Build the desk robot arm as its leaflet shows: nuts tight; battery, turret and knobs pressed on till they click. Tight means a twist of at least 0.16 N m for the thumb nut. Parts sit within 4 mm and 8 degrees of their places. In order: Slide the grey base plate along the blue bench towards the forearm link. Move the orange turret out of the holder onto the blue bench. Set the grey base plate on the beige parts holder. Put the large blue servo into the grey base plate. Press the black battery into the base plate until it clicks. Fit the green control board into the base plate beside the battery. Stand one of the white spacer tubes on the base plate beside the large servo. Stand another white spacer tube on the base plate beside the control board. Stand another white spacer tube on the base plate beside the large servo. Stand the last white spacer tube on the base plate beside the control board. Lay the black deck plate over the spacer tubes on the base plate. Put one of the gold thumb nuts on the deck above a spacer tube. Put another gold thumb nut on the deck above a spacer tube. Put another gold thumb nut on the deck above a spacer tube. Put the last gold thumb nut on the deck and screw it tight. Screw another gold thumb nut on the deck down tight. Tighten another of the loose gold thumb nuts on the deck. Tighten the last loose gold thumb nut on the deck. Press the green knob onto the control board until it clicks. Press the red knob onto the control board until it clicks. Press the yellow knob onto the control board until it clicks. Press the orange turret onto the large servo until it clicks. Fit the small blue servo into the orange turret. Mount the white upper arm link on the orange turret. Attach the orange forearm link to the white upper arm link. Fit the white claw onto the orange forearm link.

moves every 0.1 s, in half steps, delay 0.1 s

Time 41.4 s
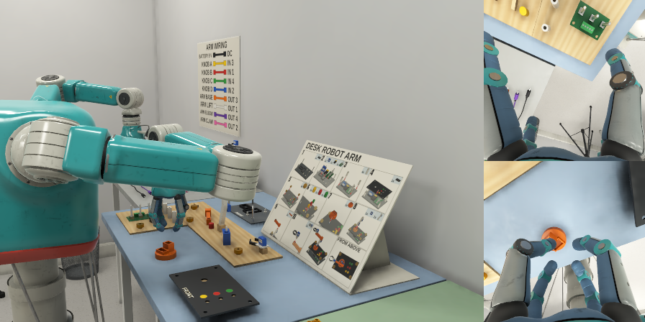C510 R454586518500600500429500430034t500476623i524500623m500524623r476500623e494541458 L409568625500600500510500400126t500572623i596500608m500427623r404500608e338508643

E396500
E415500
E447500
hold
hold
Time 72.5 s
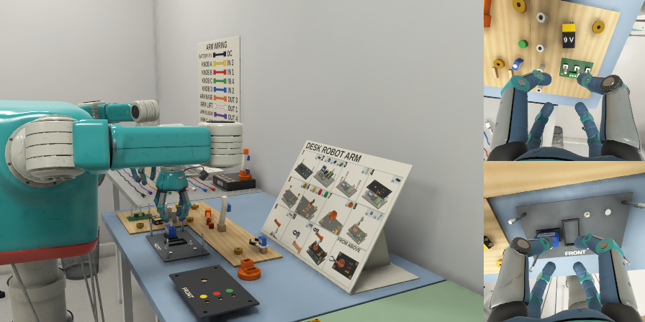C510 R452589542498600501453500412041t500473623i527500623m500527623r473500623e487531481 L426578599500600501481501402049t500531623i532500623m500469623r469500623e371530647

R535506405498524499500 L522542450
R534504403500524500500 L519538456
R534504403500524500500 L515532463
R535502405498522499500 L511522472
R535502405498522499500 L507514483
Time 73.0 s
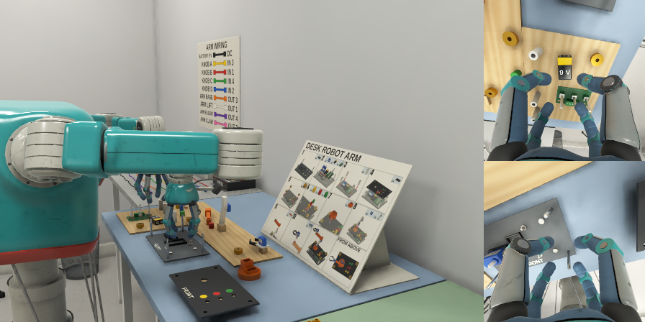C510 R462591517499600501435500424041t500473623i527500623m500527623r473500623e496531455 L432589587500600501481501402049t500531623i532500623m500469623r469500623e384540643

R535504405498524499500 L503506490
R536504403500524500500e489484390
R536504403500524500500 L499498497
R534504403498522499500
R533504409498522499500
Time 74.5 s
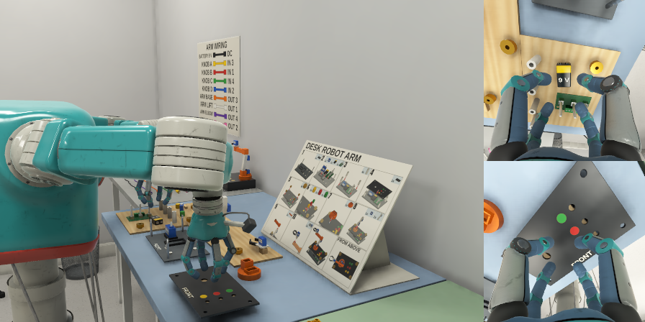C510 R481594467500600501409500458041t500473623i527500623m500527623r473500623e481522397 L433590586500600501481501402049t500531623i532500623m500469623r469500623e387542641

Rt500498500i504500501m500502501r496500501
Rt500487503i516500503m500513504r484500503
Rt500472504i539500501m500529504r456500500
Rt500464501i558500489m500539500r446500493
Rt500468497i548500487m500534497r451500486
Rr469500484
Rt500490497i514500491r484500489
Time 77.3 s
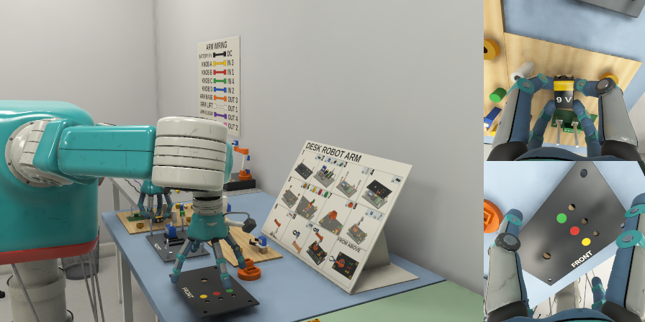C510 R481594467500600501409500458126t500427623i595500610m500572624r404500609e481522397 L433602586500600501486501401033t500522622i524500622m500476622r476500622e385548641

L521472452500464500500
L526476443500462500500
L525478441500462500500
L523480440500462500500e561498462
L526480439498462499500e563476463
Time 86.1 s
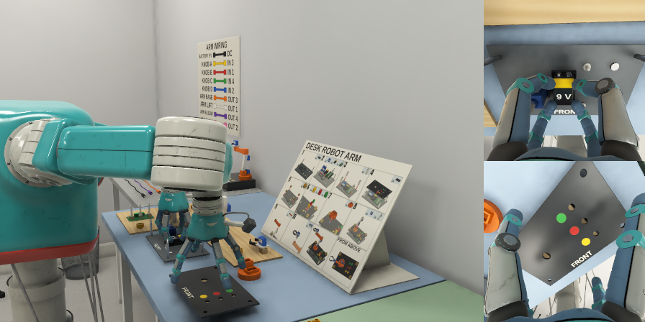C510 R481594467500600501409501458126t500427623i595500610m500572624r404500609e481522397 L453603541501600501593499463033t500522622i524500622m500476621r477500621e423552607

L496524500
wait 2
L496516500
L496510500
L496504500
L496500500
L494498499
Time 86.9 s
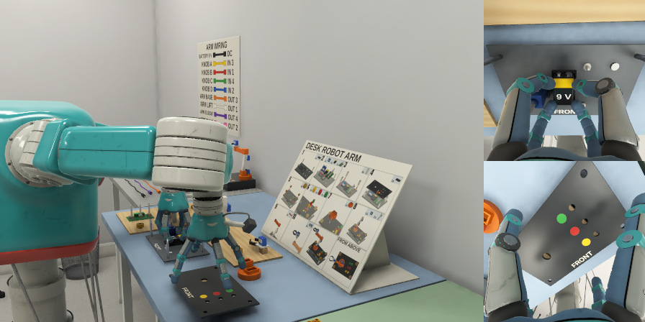C510 R481594467500600501409500458126t500427623i595500610m500572624r404500609e481522397 L453603541501600501593500463033t500522622i524500622m500476622r477500621e424552607

hold
L496500498
L496500498
hold
hold
hold
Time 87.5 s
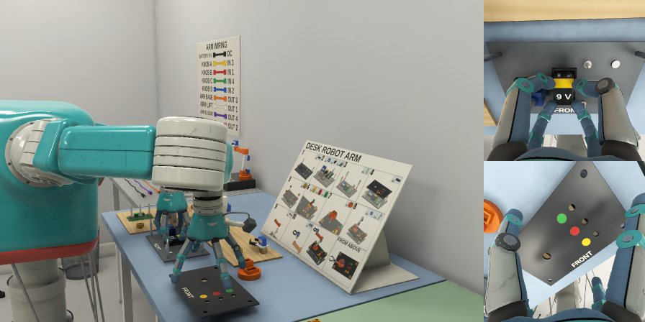C510 R481594467500600501409500458126t500427623i595500610m500572624r404500609e481522397 L452603541501600501593499463033t500522622i524500622m500476622r477500621e424552607

L496502498
L498504499
L498508499
L497510501
L496512500
L496514500
L496514500
L498498499
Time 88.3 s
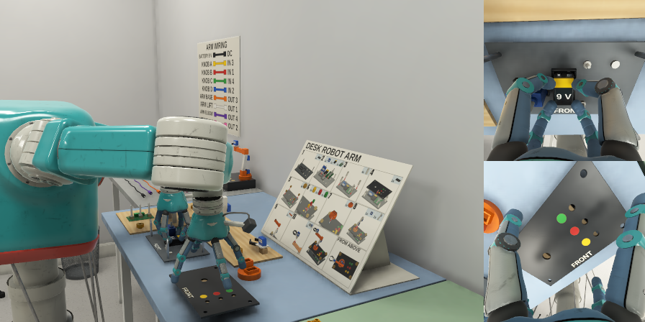C510 R481594467500600501409501458126t500427623i595500610m500572624r404500609e481522397 L453603541501600501593500463033t500522622i524500622m500476621r477500621e423552607

hold
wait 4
L496498500t500485493i478500489m500521490r521500490
Lt500496498i494500498m500505498r505500498
Lt500501500i501500500m500499500r499500500
Lt500502500i502500500m500497500r497500500
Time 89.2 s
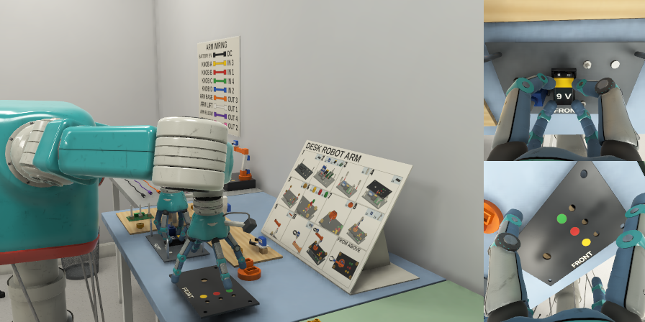C510 R481594467500600501409500458126t500427623i595500610m500572624r404500609e481522397 L453603541501600501593500463033t500523622i525500622m500476622r477500622e424552607

Lt500502500i502500500
hold
L497494501t500495498i492500498m500506499r506500499
L498478499t500485494i479500491m500519493r519500493
L497458501t500477489i468500483m500530485r530500484
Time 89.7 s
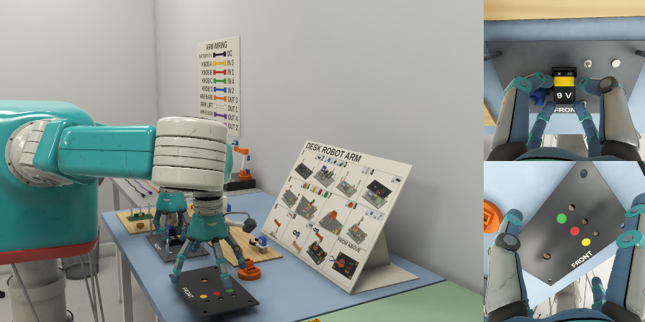C510 R481594467500600501409500458126t500427623i595500610m500572624r404500609e481522397 L452603541501600501593499463039t500526623i527500622m500474622r474500622e423552607

L495440509t500481490r528500484
L486438522t500487494i483500491m500517491r518500490
L473456542t500509508i512500510m500489509r488500510
L478480533t500509508i511500510m500490509r489500510
Lt500507504i508500506m500493505r492500506
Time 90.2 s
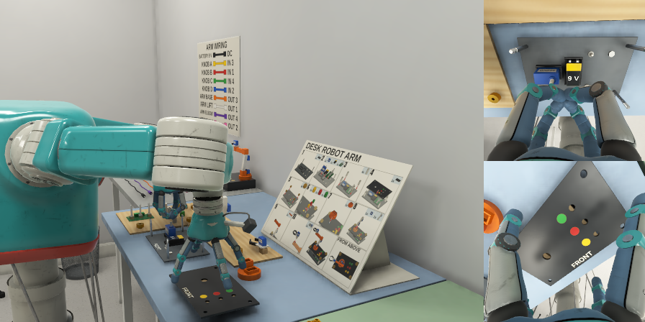C510 R481594467500600501409500458126t500427623i595500610m500572624r404500609e481522397 L449590546501600501593499463003t500509617i506500616m500492616r494500616e422545613

L498498499t500492496i489500494m500512494r511500494
Lt500501501i502500501m500499501r498500501
hold
L494496506
L487496520t500502501m500496502
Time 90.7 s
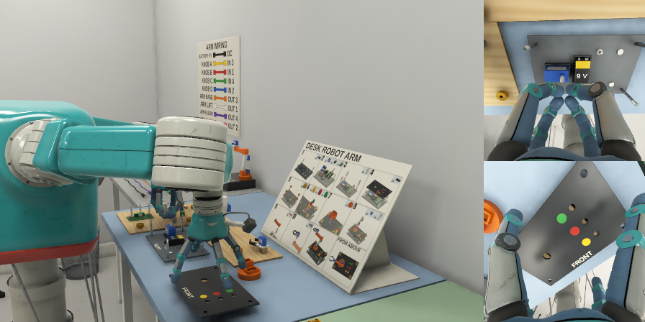C510 R481594467500600500409500458126t500427623i595500610m500572624r404500609e481522397 L448590548501600501593499463013t500514622i512500621m500488621r488500621e421545614

L473494542
L458492566
L449492582500498500500
L446492589
L445492591
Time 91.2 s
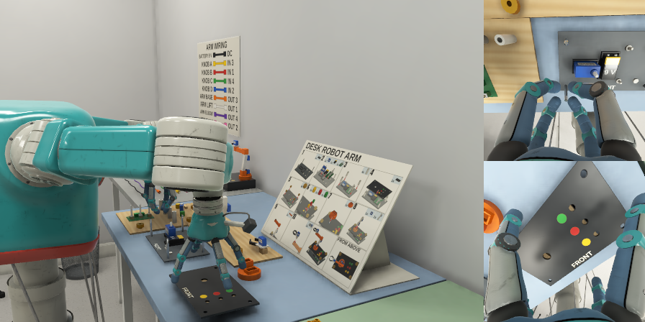C510 R481594467500600501409500458126t500427623i595500610m500572624r404500609e481522397 L440589561501600501593499464019t500516623i516500623m500484623r484500623e410544627

L443490590499498502500
L444490588
L448492585
L453492575
L463492562
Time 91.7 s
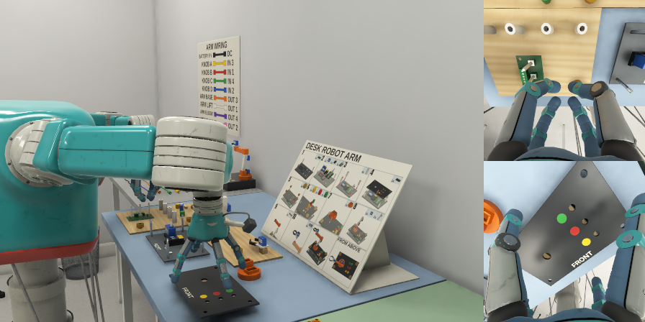C510 R481594467500600501409500458126t500427623i595500610m500572624r404500609e481522397 L425587586501600500594499465019t500516623i516500623m500484623r484500623e382538644

L471494546
L481496531
L488496518
hold
hold
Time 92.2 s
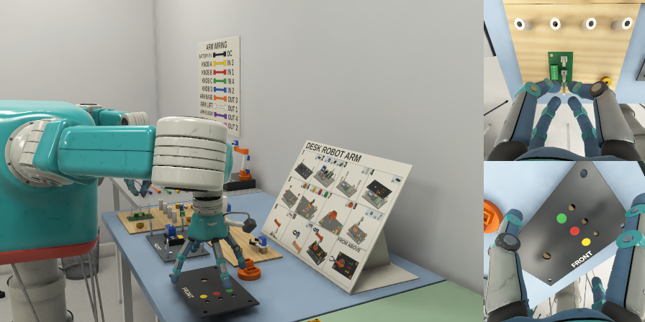C510 R481594467500600501409500458126t500427623i595500610m500572624r404500609e481522397 L418586597501600500594499465019t500516623i516500623m500484623r484500623e366532648

hold
L500518500
L501538498
L499550497
L498552499t500496500i496500500m500504500r504500500
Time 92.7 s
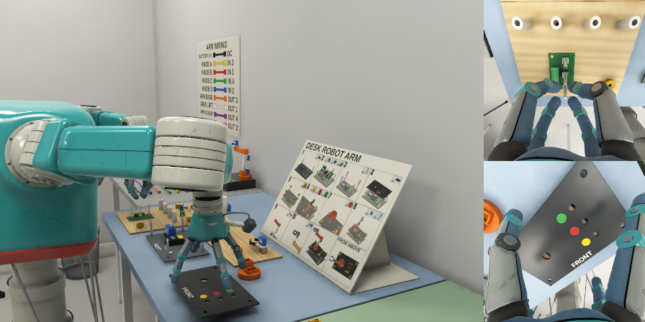C510 R481594467500600501409500458126t500427623i595500610m500572624r404500609e481522397 L418590597501600500594500465019t500516623i516500623m500484623r484500623e366534647

L498542499t500495500
L498526499t500495500i495500500m500505500r505500500
L500510500t500495500i495500500m500505500r505500500
Lt500495500i495500500m500505500r505500500
Lt500495500i495500500m500505500r505500500
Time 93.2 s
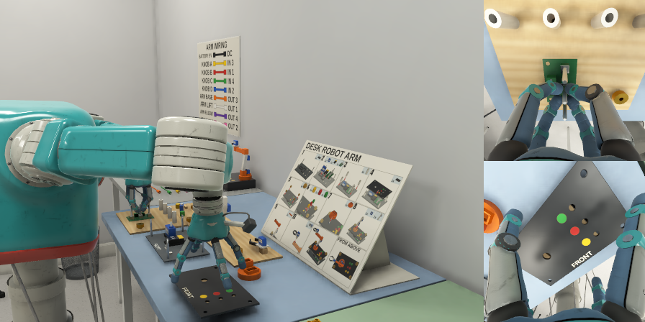C510 R481594467500600501409500458126t500427623i595500610m500572624r404500609e481522397 L418600597501600500594499465009t500511623i511500623m500488623r488500623e365540647

L498498499t500495500i495500500m500505500r505500500
Lt500500499i494500500m500501500r506500500
Lt500494496i492500495m500509495r508500495
Lt500485490i479500485m500522485r521500485
Lt500477484i470500473m500531474r530500473
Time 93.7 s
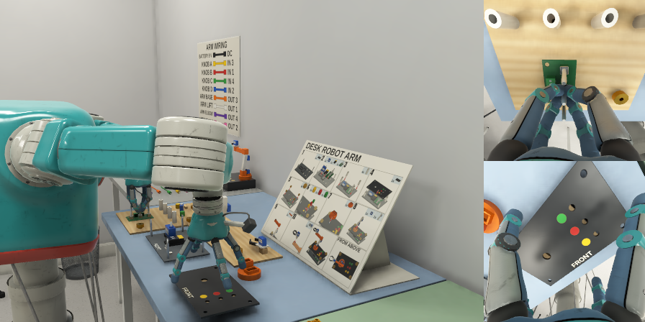C510 R481594467500600501409500458126t500427623i595500610m500572624r404500609e481522397 L418600597501600500594499465002t500507623i507500624m500492624r493500624e365540647

Lt500477483i468500472m500532472r531500472
Li469500473m500531473
L498494499
L500480500502500501500
L501462498r530500474
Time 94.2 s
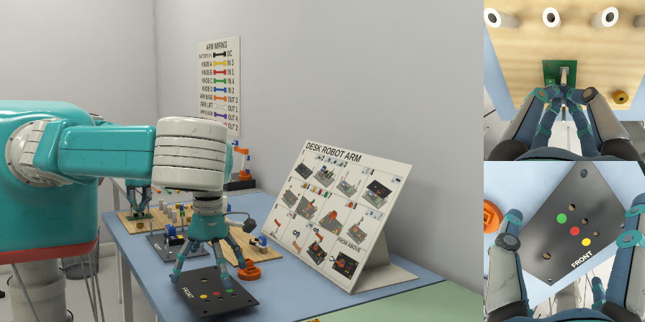C510 R481594467500600501409500458126t500427623i595500610m500572624r404500609e481522397 L418599597500600500594500465000t500506622i506500623m500493623r494500623e365540647

L504442493
L508430484
L525440457e564484491
L543460428
L552478412
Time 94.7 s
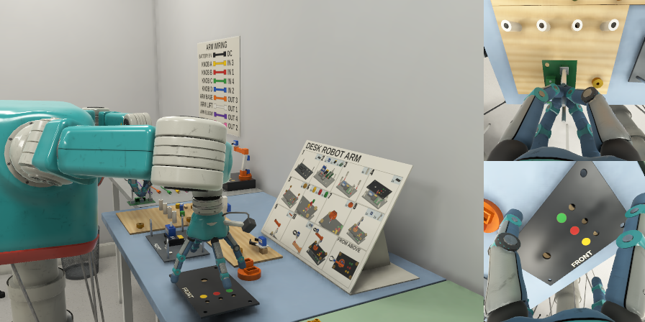C510 R481594467500600500409501458126t500427623i595500610m500572624r404500609e481522397 L422585591500600501594500465000t500506622i506500623m500493623r494500623e373534646

L553490408
L554496407
L554496407
L554496407e598482432
L554496407e588474429
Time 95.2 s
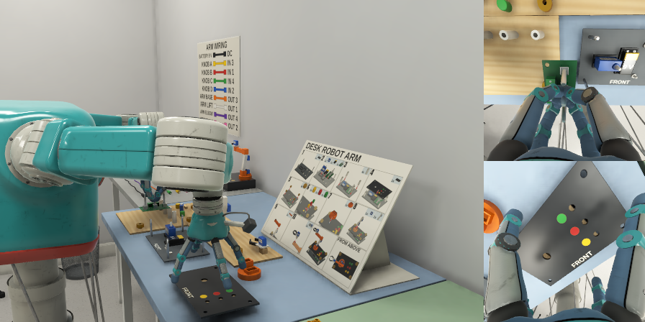C510 R481594467500600500409500458126t500427623i595500610m500572624r404500609e481522397 L437583566500600501594501465000t500506622i506500623m500493623r494500623e405540632

L553494408498500499500
L552496407
L553496408
L553498410500502500500
L545508420
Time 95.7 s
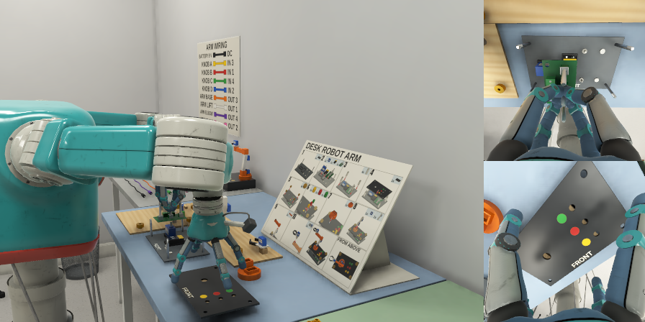C510 R481594467500600500409500458126t500427623i595500610m500572624r404500609e481522397 L452583540499600501594501465000t500506622i506500623m500493623r494500623e426537610

L535520435
L521534461
L508546484
L501540498
L498524499
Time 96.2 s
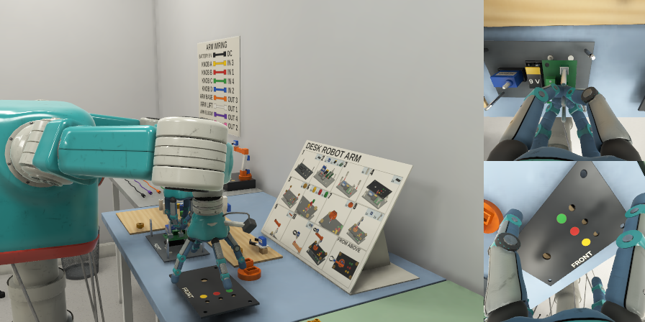C510 R481594467500600500409500458126t500427623i595500610m500572624r404500609e481522397 L459592529499600501593501464000t500506622i506500623m500493623r494500623e432540595

L498512499
hold
hold
hold
hold
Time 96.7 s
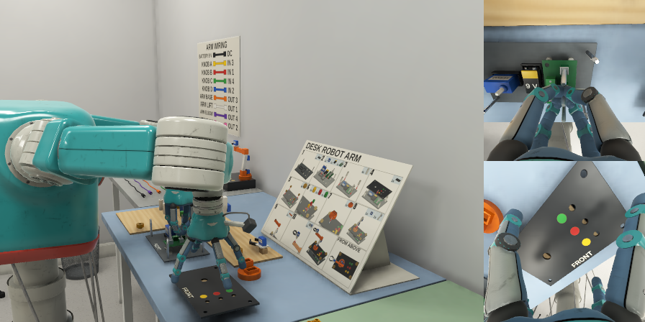C510 R481594467500600501409500458126t500427623i595500610m500572624r404500609e481522397 L459595529500600501593501464000t500506622i506500623m500493623r494500623e432542595

hold
hold
L498494499
hold
hold
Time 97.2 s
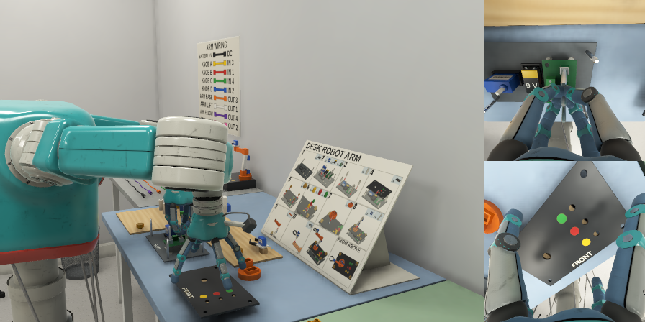C510 R481594467500600501409500458126t500427623i595500610m500572624r404500609e481522397 L459594529500600501593501464000t500506622i506500623m500493623r494500623e432542595

hold
L499500502
L499502502
L500504500502502501500
L500504500
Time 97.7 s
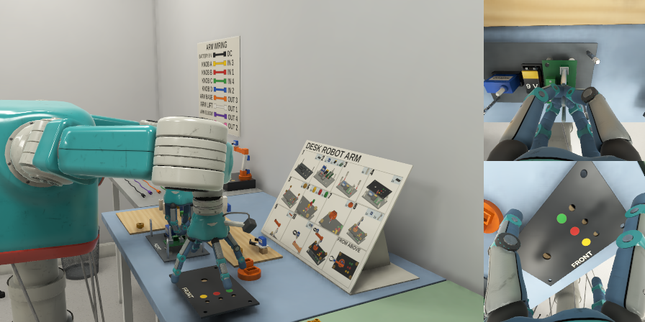C510 R481594467500600501409500458126t500427623i595500610m500572624r404500609e481522397 L459595529499600501593501464000t500506622i506500623m500493623r494500623e432542596

L500504500
L500506500
L498506499
L498506499
L498508499
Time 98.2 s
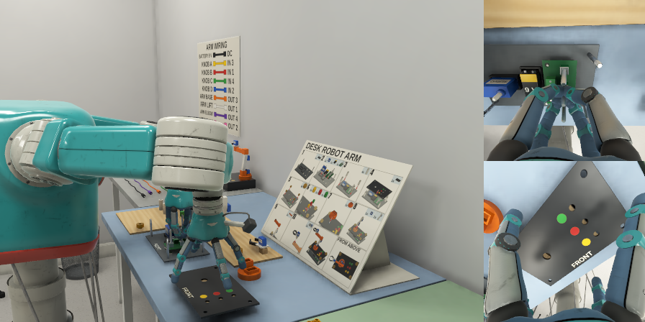C510 R481594467500600501409500458126t500427623i595500610m500572624r404500609e481522397 L459597529499600502593501463000t500506622i506500623m500493623r494500623e432543595

L498510499t500479484i469500472
L498506499
L500502500
hold
hold
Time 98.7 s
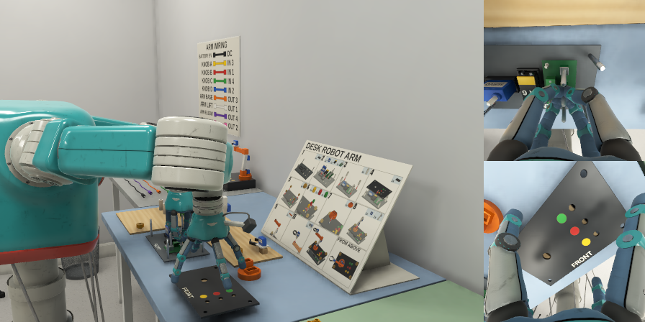C510 R481594467500600501409500458126t500427623i595500610m500572624r404500609e481522397 L459599529499600502593501463000t500505622i506500623m500493623r494500623e432544595

Lt500489493i482500488m500518489r517500489
Lt500501500i499500500m500501500r501500500
Lt500502500i501500500m500499500r499500500
Lt500502500i502500500m500498500r498500500
Lt500503499i503500499m500497499r497500499
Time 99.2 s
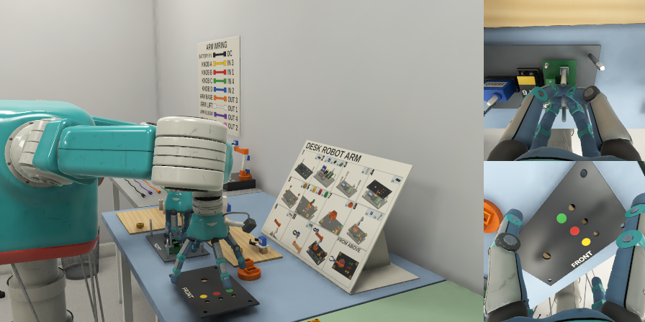C510 R481594467500600501409500458126t500427623i595500610m500572624r404500609e481522397 L459599529499600502593501463003t500508623i508500623m500491623r492500623e432544595

Lt500503499i503500499m500497499r497500499
Lt500503500m500497500r497500500
Li503500500m500498500r498500500
L498488499t500502501
L498472499i502500501
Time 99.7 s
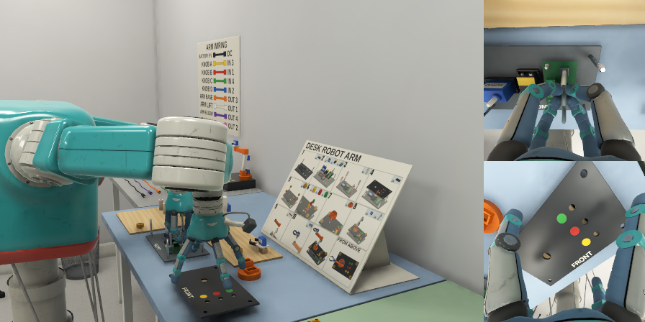C510 R481594467500600501409500458126t500427623i595500610m500572624r404500609e481522397 L460599529499600502593501463010t500511622i512500622m500488623r488500623e432544595

L497458501t500508501i508500501m500492501r492500501
L496450503t500508500
L495456518r493500500
L489472546500498500500t500503500m500497500
L482486572
